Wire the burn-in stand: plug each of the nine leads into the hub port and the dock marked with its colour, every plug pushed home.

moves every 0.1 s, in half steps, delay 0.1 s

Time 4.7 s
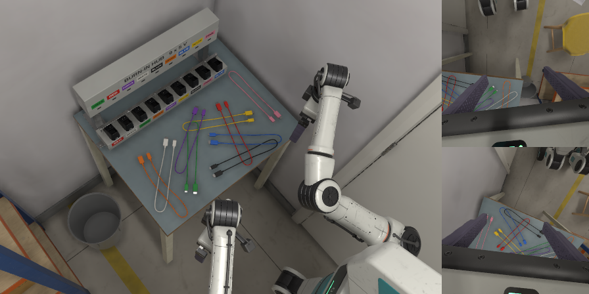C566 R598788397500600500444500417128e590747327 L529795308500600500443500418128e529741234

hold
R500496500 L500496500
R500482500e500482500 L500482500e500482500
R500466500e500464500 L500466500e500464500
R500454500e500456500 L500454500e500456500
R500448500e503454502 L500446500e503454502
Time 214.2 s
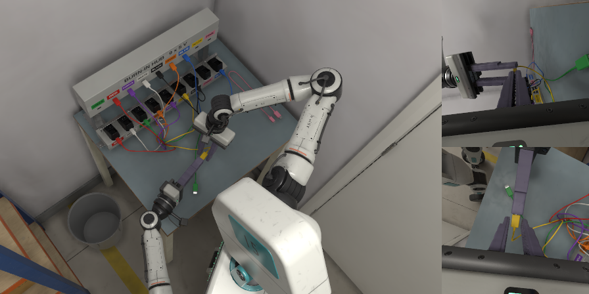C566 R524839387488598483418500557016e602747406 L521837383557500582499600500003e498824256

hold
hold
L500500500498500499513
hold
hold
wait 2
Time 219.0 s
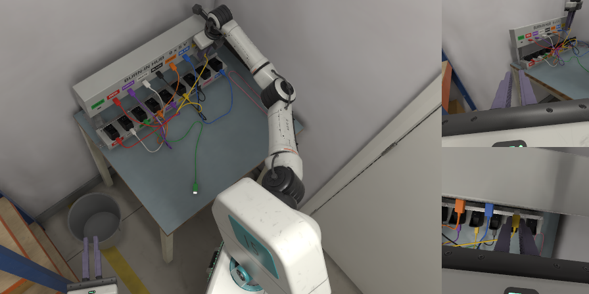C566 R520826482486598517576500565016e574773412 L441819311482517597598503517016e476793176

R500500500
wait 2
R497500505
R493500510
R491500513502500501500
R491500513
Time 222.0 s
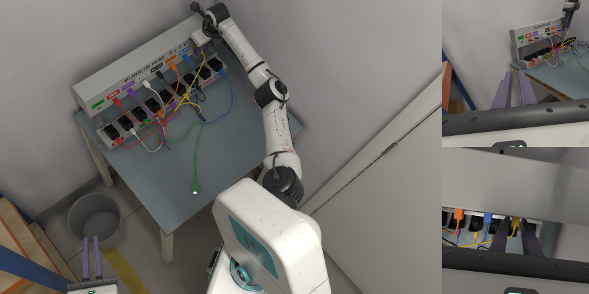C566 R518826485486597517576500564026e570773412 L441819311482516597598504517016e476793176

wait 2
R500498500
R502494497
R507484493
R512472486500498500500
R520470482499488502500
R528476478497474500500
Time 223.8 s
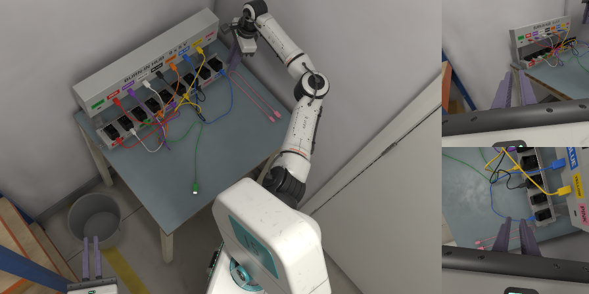C566 R547819465487598488462506592020e597754409 L441819311482516597598503517016e476793176

R558522463498422496500
R558534463499422494500
R558546463499422494500
R558550463501422496500
R557550464501424496500e526476481
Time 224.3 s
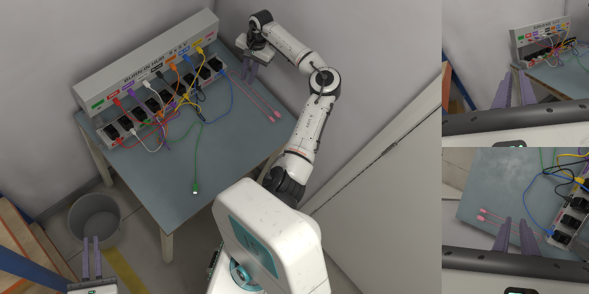C566 R564828454503598483410510542020e603743404 L441819311482516597598503517016e476793176

R557550464502424494500
R557550464503422495500
R558550463502422497500
R557550464502424497500
R553552467504428498500
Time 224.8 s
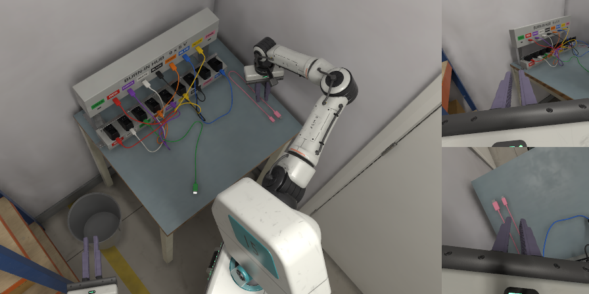C566 R579842444516598493405513471020e610736399 L441819311482516597598503517016e476793176

R545548471504440498500
R532540479503456500500
R518528488500474500500
R508516496500490500500
R503508500
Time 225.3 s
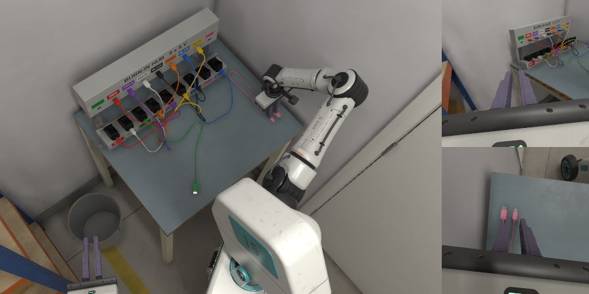C566 R588852438518598503426515435020e611733396 L441819311482516597598503517016e476793176

R500502500500500500500
R500500500
hold
hold
R500504500
R502510501
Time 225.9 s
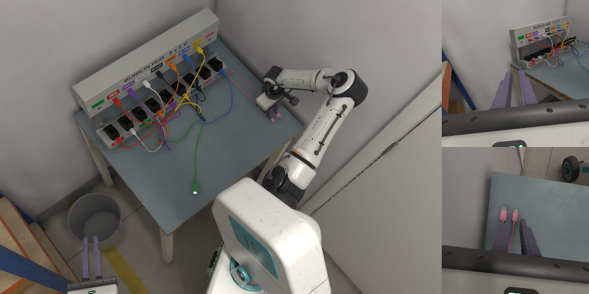C566 R589853438518598503426515434020e611734397 L441819311482516597598504517016e476793176

R503522502500502497500
R503534502
R504542505
R504540505
R505526503
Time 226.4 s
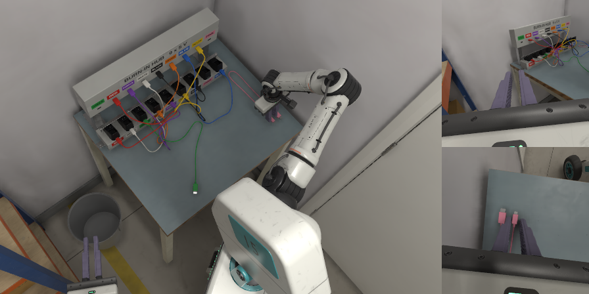C566 R590862439519598502426516435020e608739400 L441819311482517597598503517016e476793176

R502512501
R500506500
R500502500
hold
R500502500500500500480
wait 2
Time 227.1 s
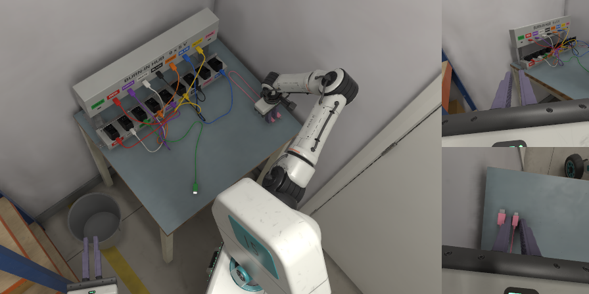C566 R590864440519598502426516435020e608740401 L441819311482516597598503517016e476793176

hold
hold
hold
R502498501
R500490500
R497476500500502500500
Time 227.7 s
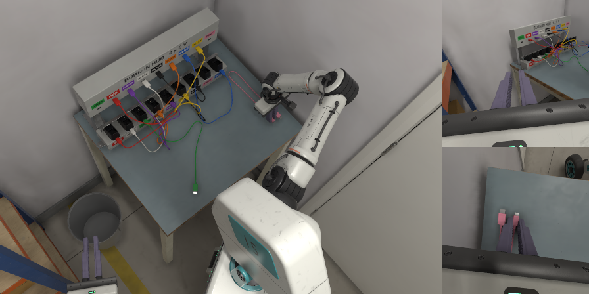C566 R590863440519598502426516435012e608739401 L441819312482517597598504517016e476793176

R496464502500506500500
R488468506499522502500
R477480508498540503500
R465490515498558503500e494526513
R458492517499570502500e492532514
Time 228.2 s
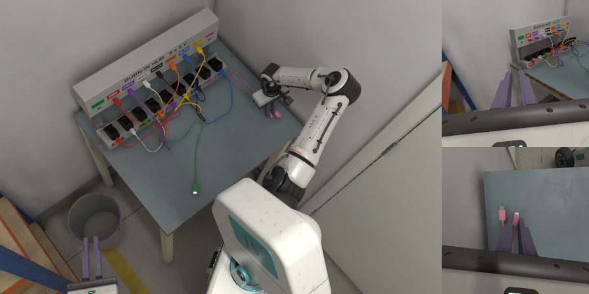C566 R585856442517598496410514459012e609739401 L441819311482516597598503517016e476793176

R454490519500576503500
R454488519499578504500
R454486519501578506500
R453486521502578504500
R453484521502580504500
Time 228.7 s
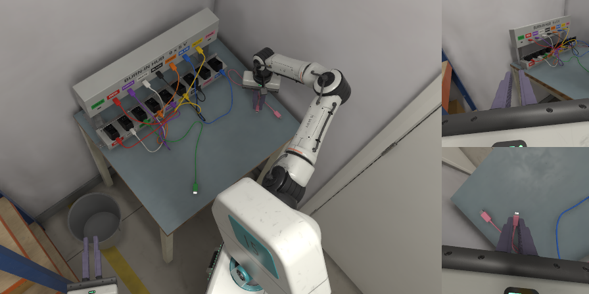C566 R573853447507599487405511530012e605746404 L441819311482517597598504517016e476793176

R454484519502580504500
R454484519502580504500
R453484521502580504500
R453486521505578503500
R454484519506578502500
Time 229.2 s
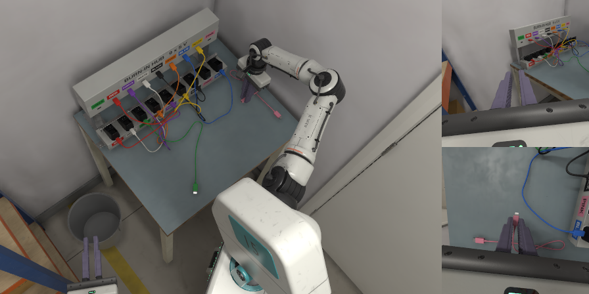C566 R560848452494599489452507587012e603747405 L441819311482517597598504517016e476793176

R454484519504580501500
R453486521503580502500
R454490519504580501500
R454494519504580501500
R454496519503580500500
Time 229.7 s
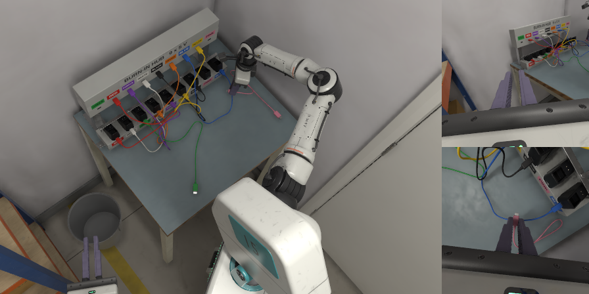C566 R547845458489599500525503597012e601748406 L441819311482516597598503517016e476793176

R454500519503578500500
R458502522504570498500
R461504521504560498500
R468510521501540498500
R474516523500520500500
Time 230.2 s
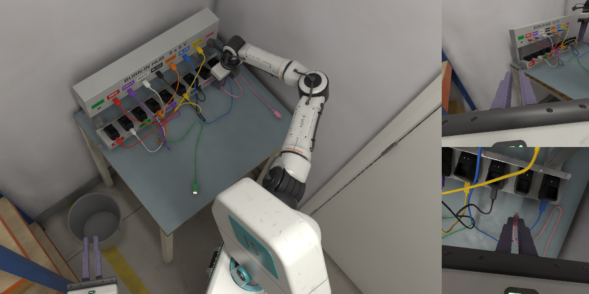C566 R536846463493599508574500567012e595759410 L441819311482517597598503517016e476793176

R479520522
R483518520
R488512514
R493506507
hold
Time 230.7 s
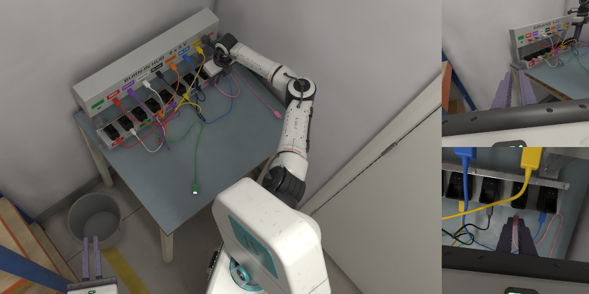C566 R532850468493599508576500565012e590768411 L441819311482517597598504517016e476793176

R499500502
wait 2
R496500502
R493500507
R493500510501502498500
R493500510503502500500
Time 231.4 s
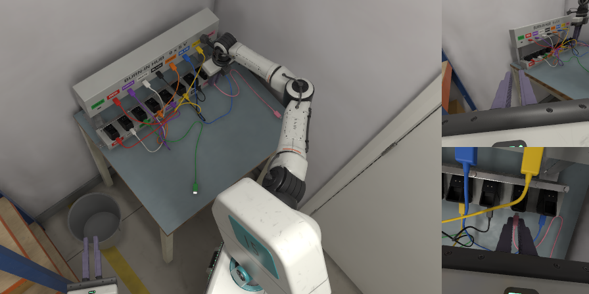C566 R531850469493599508576500565012e588770411 L441819311482517597598503517016e476793176

R490500510503500502500
R489498512e496498499
R487498515505500503500
R484498518
R482498522505500506500
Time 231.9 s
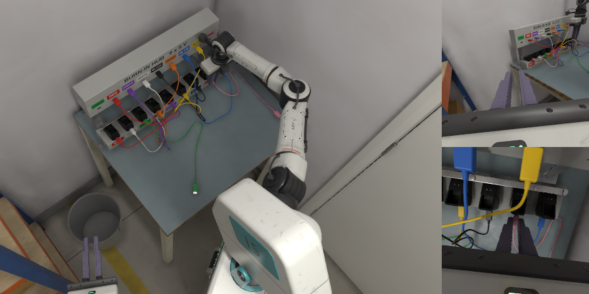C566 R531850470494600508576499565012e586771411 L441819311482516597598504517016e476793176

R480498525507500507500
hold
hold
hold
R491500513507500505500
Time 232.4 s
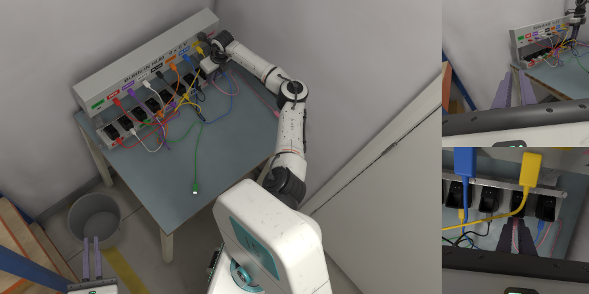C566 R530850470494600508576500565012e585772411 L441819311482516597598504517016e476793176

R495500507505500503500
R500500500502500501500
R502500497
R502500497
hold
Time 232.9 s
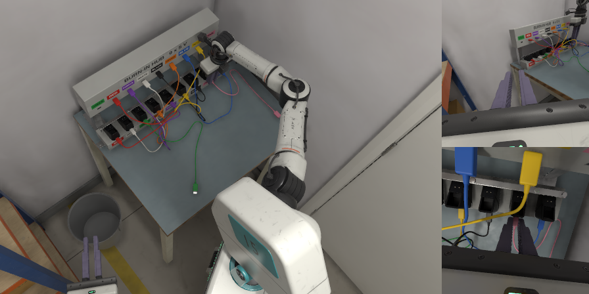C566 R530850470493599509576500565012e587770411 L441819311482517597598503517016e476793176

R502500497498500499500
hold
hold
R503500495498500499513
hold
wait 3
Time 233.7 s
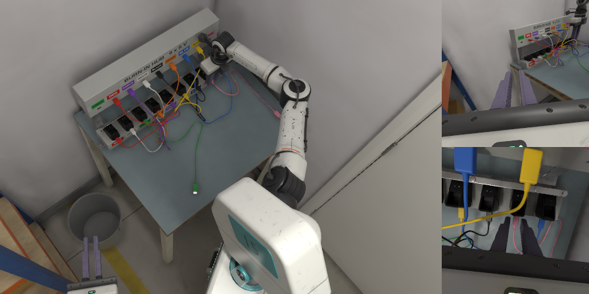C566 R530850470493599508576500565025e587770411 L441819311482516597598504517016e476793176

hold
hold
R501494498
R503488495
R510476490500498500500
R516468484500494500500
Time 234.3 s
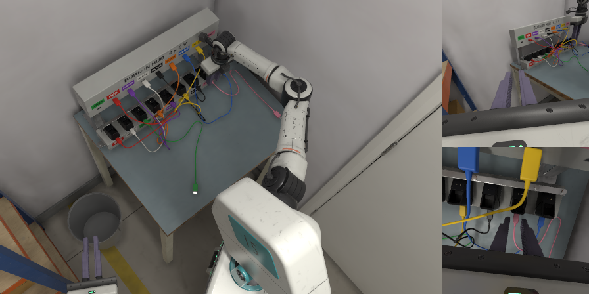C566 R531847469493599508576500565025e589768411 L441819311482517597598503517016e476793176

R524472483499480502500
R534484483498462503500
R544492482498442506500
R551496480498430506500
R555498478497424505500
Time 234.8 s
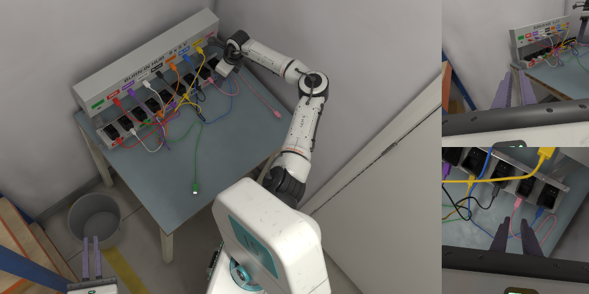C566 R542843464488599504543502590025e598753408 L441819311482516597598504517016e476793176

R557500479495420504500
R555500481495420504500
R557500479494420505500
R558500477493420503500
R557502479494420501500
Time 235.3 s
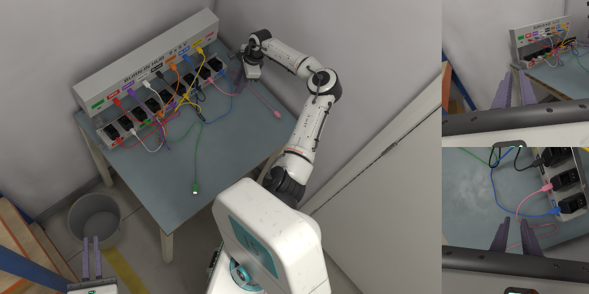C566 R557843458487598489471507595025e602748406 L441819311482516597598503517016e476793176

R555506478494420501500
R555508478493420500500
R557512479494420498500
R557516479494420498500
R558516477492420497500
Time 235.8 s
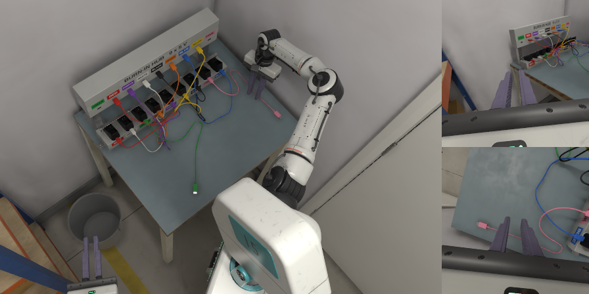C566 R572845452500597477413511549025e602748406 L441819311482516597598503517016e476793176

R558516477493420495500
R557514479496422495500e511492495
R557514479496422495500
R554514479496424495500
R553516481497430493500
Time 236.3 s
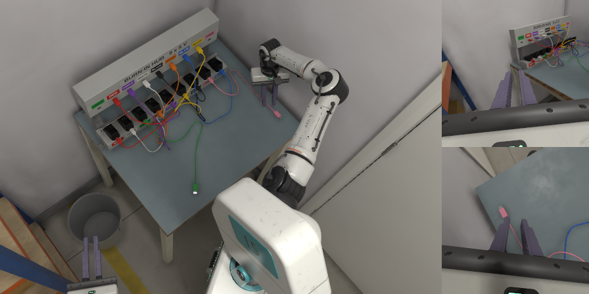C566 R588850446521596481404516477025e605744404 L441819311482516597598504517016e476793176

R539514486499444494500
R524510490500462497500
R513506495498482499500
R506504499498494499500
hold
